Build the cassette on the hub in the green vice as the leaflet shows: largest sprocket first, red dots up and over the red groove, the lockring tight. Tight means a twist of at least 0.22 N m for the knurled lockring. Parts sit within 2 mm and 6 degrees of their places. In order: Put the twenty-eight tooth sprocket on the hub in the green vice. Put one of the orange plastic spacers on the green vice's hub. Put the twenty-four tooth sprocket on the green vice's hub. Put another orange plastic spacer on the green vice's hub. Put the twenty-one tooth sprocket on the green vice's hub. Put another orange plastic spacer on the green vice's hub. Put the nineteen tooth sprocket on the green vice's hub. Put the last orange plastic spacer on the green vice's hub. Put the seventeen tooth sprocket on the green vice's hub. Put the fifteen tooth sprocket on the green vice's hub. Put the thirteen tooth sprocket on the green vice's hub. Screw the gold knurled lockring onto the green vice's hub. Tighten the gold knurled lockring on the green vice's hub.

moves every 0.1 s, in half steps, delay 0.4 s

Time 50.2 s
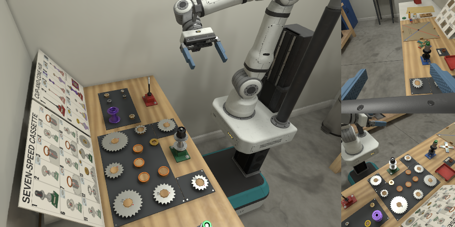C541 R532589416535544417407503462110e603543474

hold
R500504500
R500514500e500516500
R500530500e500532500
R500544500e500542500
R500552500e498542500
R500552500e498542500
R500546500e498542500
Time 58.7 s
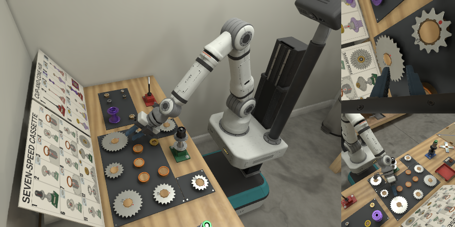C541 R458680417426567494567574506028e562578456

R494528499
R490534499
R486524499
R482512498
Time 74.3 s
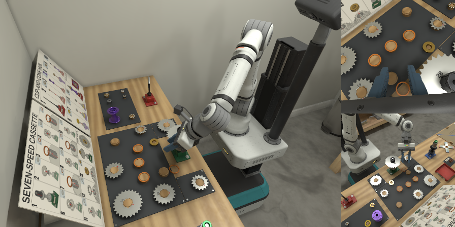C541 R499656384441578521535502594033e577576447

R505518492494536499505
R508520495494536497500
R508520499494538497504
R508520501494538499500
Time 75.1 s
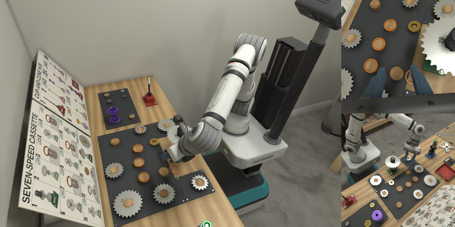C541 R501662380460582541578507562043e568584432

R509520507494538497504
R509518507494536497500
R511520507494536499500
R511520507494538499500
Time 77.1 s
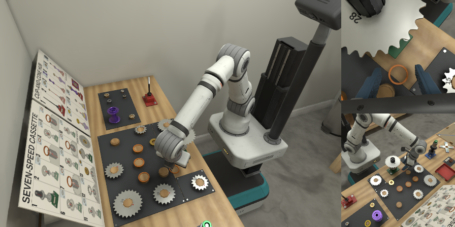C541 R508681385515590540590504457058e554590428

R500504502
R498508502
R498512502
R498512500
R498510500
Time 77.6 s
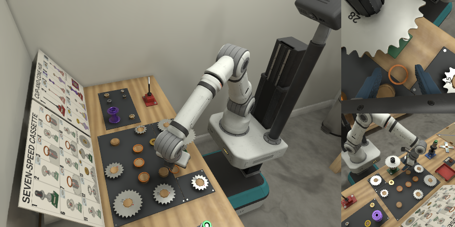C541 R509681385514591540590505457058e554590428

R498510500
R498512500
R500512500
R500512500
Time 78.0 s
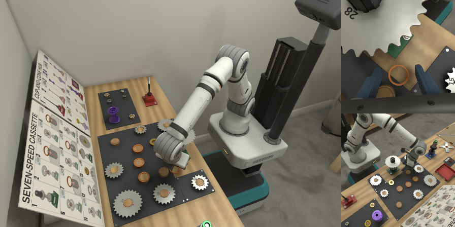C541 R508683385514590540590505457058e554591427

R500510500
R500510500
R500512500
R498512500
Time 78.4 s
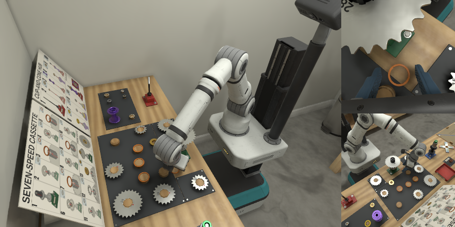C541 R508685385514591540590505457058e553592427

R498508500
R500506500
hold
R500504500
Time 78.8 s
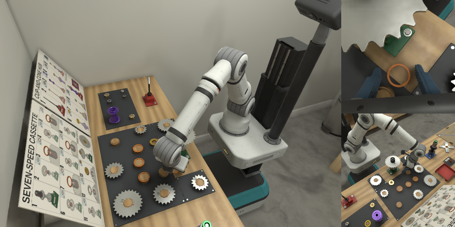C541 R508688385514590540590505457058e552593426

R500500500
hold
hold
hold
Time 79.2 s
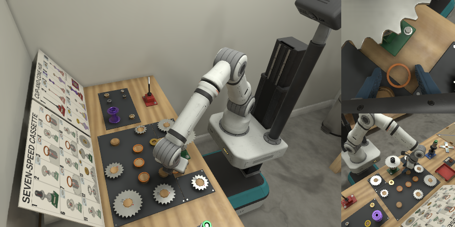C541 R508689385514590540590505457058e552593426

hold
hold
hold
R500500500500500500474
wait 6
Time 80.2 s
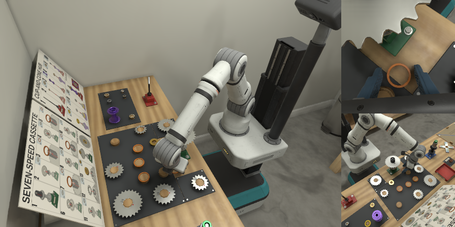C541 R507689385514590540590505457046e552593426

R500500500
R500498500
R500494500
R500486500500498500500
R500470498500492500500
R499454494500484500500
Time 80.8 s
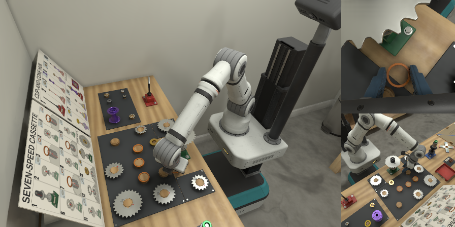C541 R508689385514590540590505457041e552593426

R497440492502476498500
R495434492502470498500
R497430494502466498500
R498428496502464500500
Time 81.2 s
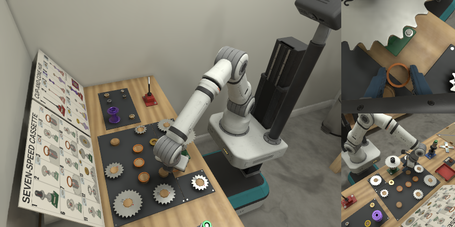C541 R507683385512590541593505462041e554591427

R498428500502462500500
R498428504502462498500
R499428508502464498500
R501430512502464498500
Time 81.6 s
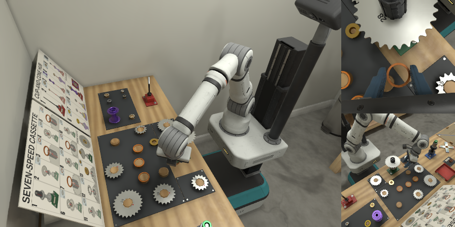C541 R506669383503590544599504485041e558588429

R504434522502464500500
R507438531502464500500
R512448543504464498500
R513462553504464498500
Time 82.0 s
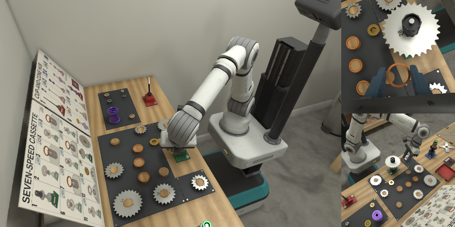C541 R506654384492589544599503513041e564584434

R515482559502464498500
R515500559502466498500
R514516551502470500500
R511526541502474500500
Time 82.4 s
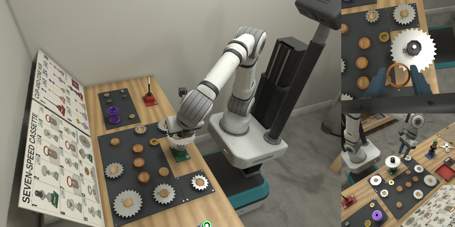C541 R508643393481589542592502538041e572578445

R508528527500478498500
R503526516500484498500
R501522508500490500500
R502518504500494500500
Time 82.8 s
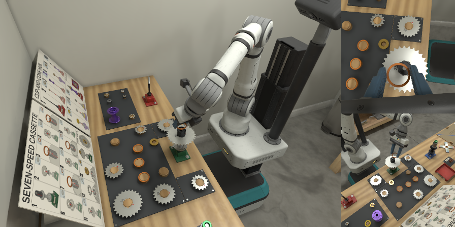C541 R511645404472588538581501558041e580574457

hold
hold
hold
R500500500
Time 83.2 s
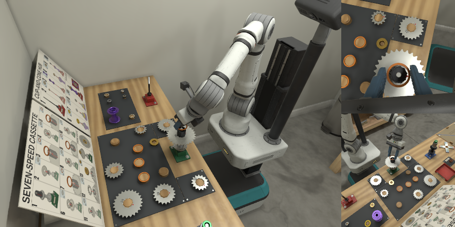C541 R512650406469588536576500565041e582573459

R498502500
R498506498
R500506498
R500506500
R500506502
R500506500
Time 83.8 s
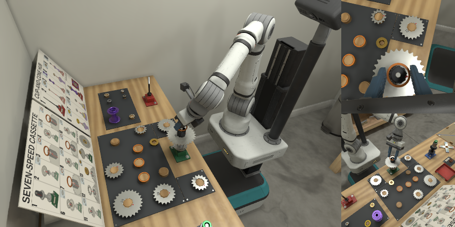C541 R512651406469588535576500565041e581573459

R500506500
R500504500
R500504500
R500504500
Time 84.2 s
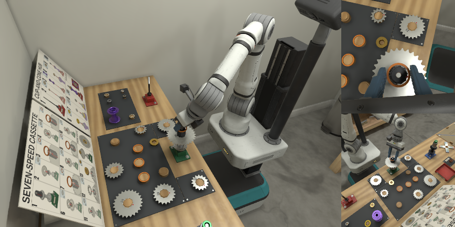C541 R512652406469588535576500565041e581574459

R500506500
R500508500
R500510500
R500510500
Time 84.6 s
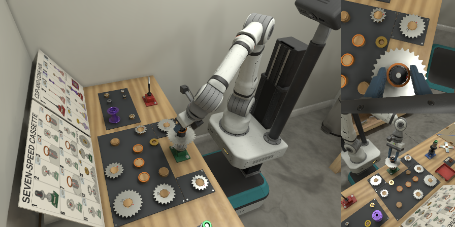C541 R512653406469588535576500565041e581574458

R500510500
R500510500
R500510500
R500510500
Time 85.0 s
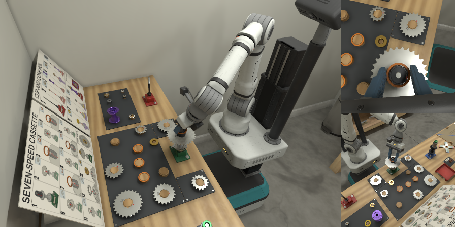C541 R512655406469588535576500565041e581574458

R500510500
R500510500
R500510500
R500510500
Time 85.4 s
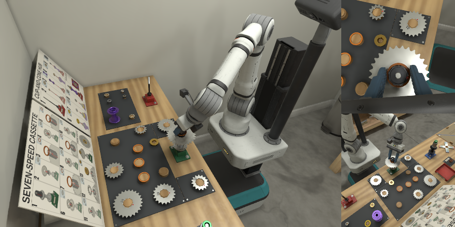C541 R512657406469588535576500565041e580574457

R500508500
R500506500
R500506500
R500506500
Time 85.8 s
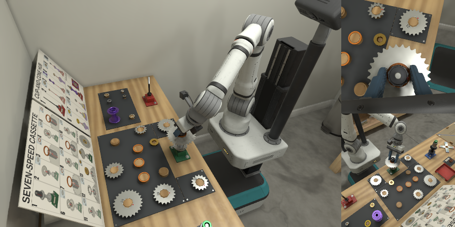C541 R512659406469588535576500565041e580574457

hold
hold
R500504500500500500510
R500500500500500500513
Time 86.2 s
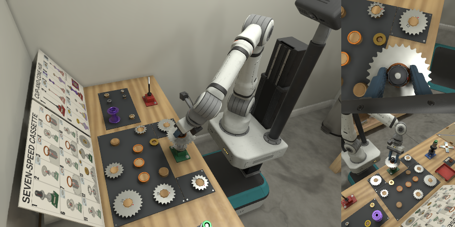C541 R512660406469588536576500565041e580574456

hold
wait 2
R500496500
R496476498500496500500
R491454489500490502500
